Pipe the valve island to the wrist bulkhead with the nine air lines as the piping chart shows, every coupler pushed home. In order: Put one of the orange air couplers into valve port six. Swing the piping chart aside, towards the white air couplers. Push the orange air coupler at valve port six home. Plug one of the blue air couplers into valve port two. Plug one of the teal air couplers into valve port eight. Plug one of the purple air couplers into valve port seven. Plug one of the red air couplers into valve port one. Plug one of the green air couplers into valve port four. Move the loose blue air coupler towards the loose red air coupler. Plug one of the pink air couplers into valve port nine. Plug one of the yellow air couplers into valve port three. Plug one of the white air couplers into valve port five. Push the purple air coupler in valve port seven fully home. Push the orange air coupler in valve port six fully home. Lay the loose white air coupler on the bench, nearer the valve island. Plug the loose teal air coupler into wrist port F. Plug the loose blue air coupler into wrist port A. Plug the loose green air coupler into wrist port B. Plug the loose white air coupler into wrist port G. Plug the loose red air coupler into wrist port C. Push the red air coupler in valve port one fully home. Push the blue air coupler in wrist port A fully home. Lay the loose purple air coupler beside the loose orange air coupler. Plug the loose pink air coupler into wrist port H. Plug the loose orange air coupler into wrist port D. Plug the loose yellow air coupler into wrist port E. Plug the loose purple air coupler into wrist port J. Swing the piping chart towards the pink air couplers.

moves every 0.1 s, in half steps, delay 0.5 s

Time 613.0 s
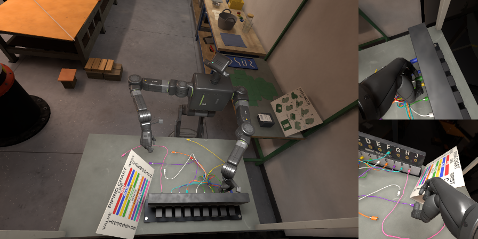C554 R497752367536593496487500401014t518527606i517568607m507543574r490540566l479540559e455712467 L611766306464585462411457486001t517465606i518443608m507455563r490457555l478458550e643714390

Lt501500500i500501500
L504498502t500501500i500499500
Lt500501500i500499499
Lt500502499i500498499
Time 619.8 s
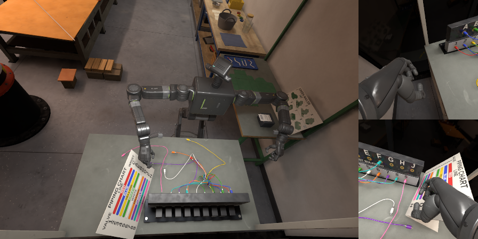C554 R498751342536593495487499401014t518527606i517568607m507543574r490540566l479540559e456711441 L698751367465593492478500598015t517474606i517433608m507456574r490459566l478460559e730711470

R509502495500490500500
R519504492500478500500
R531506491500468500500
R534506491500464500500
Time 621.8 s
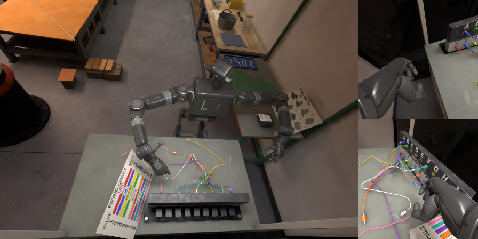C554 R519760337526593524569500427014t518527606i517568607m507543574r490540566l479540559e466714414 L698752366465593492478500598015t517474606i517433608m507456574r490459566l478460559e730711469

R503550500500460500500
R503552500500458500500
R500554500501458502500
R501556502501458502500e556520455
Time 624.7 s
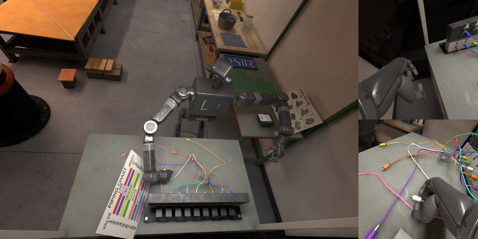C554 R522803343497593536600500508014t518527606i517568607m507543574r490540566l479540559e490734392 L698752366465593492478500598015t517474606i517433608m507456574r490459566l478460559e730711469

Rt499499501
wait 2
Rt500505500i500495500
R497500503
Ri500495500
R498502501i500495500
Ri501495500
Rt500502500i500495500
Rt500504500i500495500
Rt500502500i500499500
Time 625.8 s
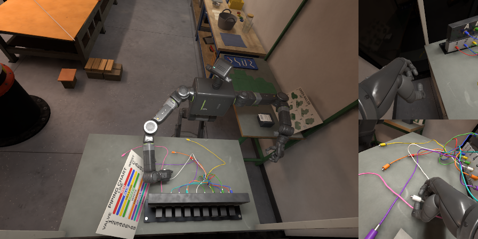C554 R522803343497593536600500508009t517529607i518564608m507543574r490540566l479540559e490734392 L698752366465593492478500598015t517474606i517433608m507456574r490459566l478460559e730711469

Rt500506497i501494496m500500499r500500499l500500499
Rt501513494i502488493m500500497r500500497l500500497
Rt502517491i503484490
Rt501512494i502488493m500500497r500500497l501500497
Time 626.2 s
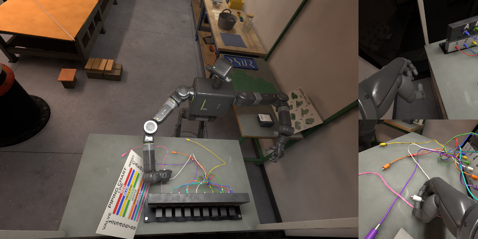C554 R521803343497593536600500508005t517531607i518558608m507543574r490540566l479540559e490734392 L698752366465593492478500598015t517474606i517433608m507456574r490459566l478460559e730711469

R500496500t501507497i501493497m500500497r500500497
R500492500m500500497l501501498
R498484501m500500497r500500497l500501498
R498476501t501508497i501491496m500500497l500500498
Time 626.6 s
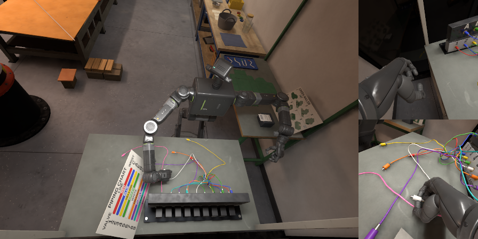C554 R521804343497593536600500508002t517533606i518557607m507543573r490540564l479540558e490734392 L698752366465593492478500598015t517474606i517433608m507456574r490459566l478460559e730711469

R498466501m500500497r500501497l500500498e488476502
R498458501
R498462501t501508496i501491495m500501498l500501498
Rm500501498r500501499
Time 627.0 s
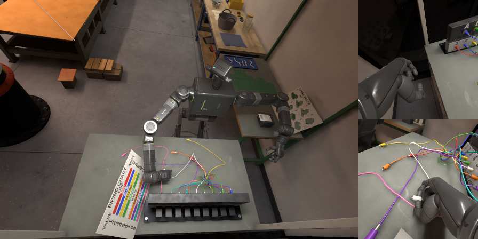C554 R522803343497593536600500508001t517534606i519557608m507543569r490540561l479540555e490734392 L698752366465593492478500598015t517474606i517433608m507456574r490459566l478460559e730711469

hold
hold
Rm500501499r499501499l500501500
R498494501
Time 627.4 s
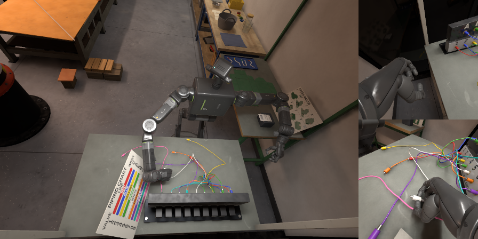C554 R522797343497593535600500508001t517534607i519557609m507543565r490541558l479540552e487730392 L698752366465593492478500598015t517474606i517433608m507456574r490459566l478460559e730711469

R498468501
R500438500
R500406500
R500390500
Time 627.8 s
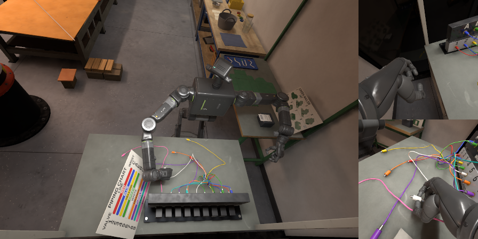C554 R522795343497593536600500508002t517534606i518557609m507544563r490542557l478541551e486729393 L698752366465593492478500598015t517474606i517433608m507456574r490459566l478460559e730711469

R500390500500510500500e474450516
R503406497500522503500t501509496i502490495r500501500
R503430495500534503500t501508496i502491495
R503450495501540502500
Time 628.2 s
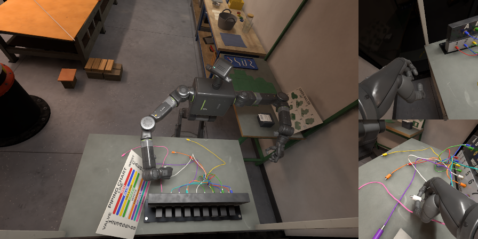C554 R522787343497593536600500508002t517534606i518557609m507545562r490542556l478542551e485727393 L698752366465593492478500598015t517474606i517433608m507456574r490459566l478460559e730711469

R503468495501542502500
R505476496501542502500
R506482495500542503500
R505484493500542503500
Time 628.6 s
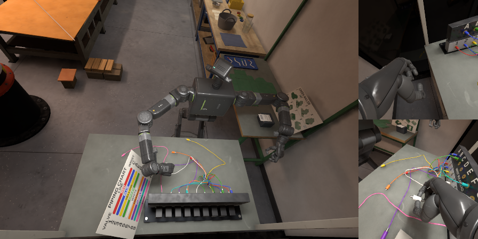C554 R522768343499594535600501499002t517534606i518557609m507545562r490543556l478542551e480718396 L698752366465593492478500598015t517474606i517433608m507456574r490459566l478460559e730711469

R505486493501542504500
R505486496501542502500e479486528
R505490496501542502500
R505492496501542502500
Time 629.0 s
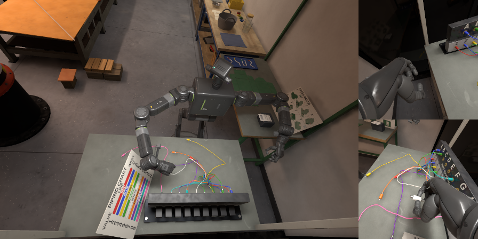C554 R524761342508593535596503471002t517534606i519557609m507545562r490543556l478542551e475716402 L698752366465593492478500598015t517474606i517433608m507456574r490459566l478460559e730711469

R506492495503542503500
R506492495501540502500
R506494495501540502500
R505494496501542502500
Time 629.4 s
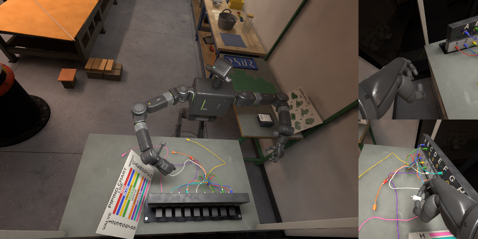C554 R525759341515593532583505445002t517534606i519557609m507545562r490543556l478542551e470714408 L698752366465593492478500598015t517474606i517433608m507456574r490459566l478460559e730711469

R505494496501542502500
R505496496501542502500
R506496495504542502500
R506498495504542502500e495488509
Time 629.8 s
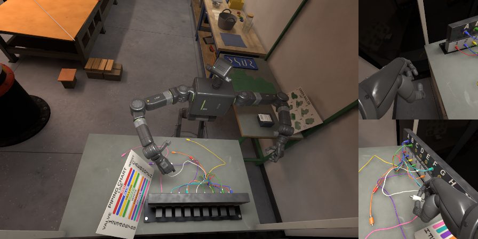C554 R527758339522593528565507424002t517534606i519557609m507545562r490543556l478542551e467712413 L698752366465593492478500598015t517474606i517433608m507456574r490459566l478460559e730711469

R506498495503542500500e498484504
R506498495503542500500e498488504
R506498495503542500500
R506498495503542500500
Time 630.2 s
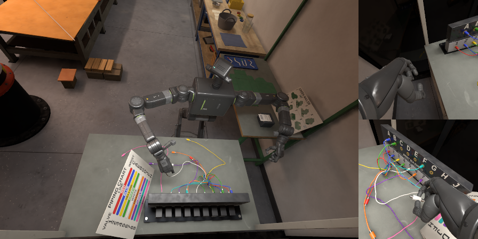C554 R528757338528593522541509409002t517534606i519557609m507545562r490543556l478542551e464711417 L698752366465593492478500598015t517474606i517433608m507456574r490459566l478460559e730711469

R506498495503542500500
R506498495503542500500
R507500497503542500500
R507498497503542500500
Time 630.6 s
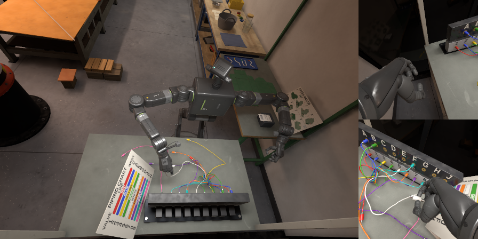C554 R529757337533593515513511402002t517534606i519557609m507545562r490543556l478542551e464708418 L698752366465593492478500598015t517474606i517433608m507456574r490459566l478460559e730711469

R509500495504542499500
R508498494504542499500
R508500494503542497500
R506498495502540499500
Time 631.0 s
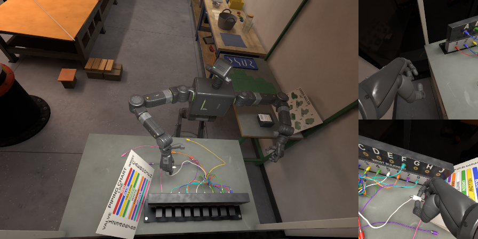C554 R531757336536593507485513402002t517534606i519557609m507545562r490543556l478542551e464708417 L698752366465593492478500598015t517474606i517433608m507456574r490459566l478460559e730711469

R506500495502542499500e519490469
R507500497504542499500e523488468
R509500495503542497500e525490467
R508500494503542497500
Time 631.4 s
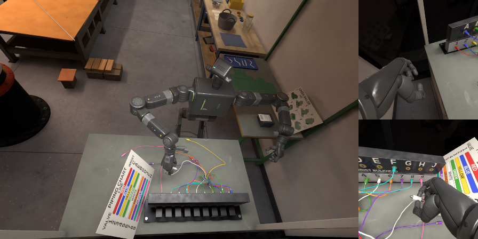C554 R533757335537593499458516410002t517534606i519557609m507545562r490543556l478542551e467707413 L698752366465593492478500598015t517474606i517433608m507456574r490459566l478460559e730711469

R508500494503542497500
R508498494503542497500
R508500494502540499500
R508500494502540499500
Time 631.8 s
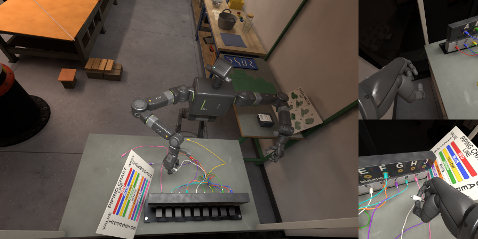C554 R534757333537592490435517426002t517534606i519557609m507545562r490543556l478542551e470706408 L698752366465593492478500598015t517474606i517433608m507456574r490459566l478460559e730711469

R508500494500540497500
R508498491502542496500e532490466
R508498491502542496500
R507498489500542497500t502508497
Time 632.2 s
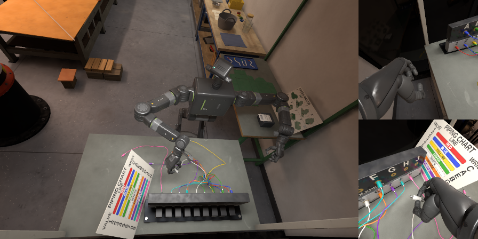C554 R536757332534592481417520448002t517534606i519557609m507545562r490543556l478542551e475705401 L698752366465593492478500598015t517474606i517433608m507456574r490459566l478460559e730711469

R507500487500540497500
R507502477500538497500
R506512454502526499500
R504526432
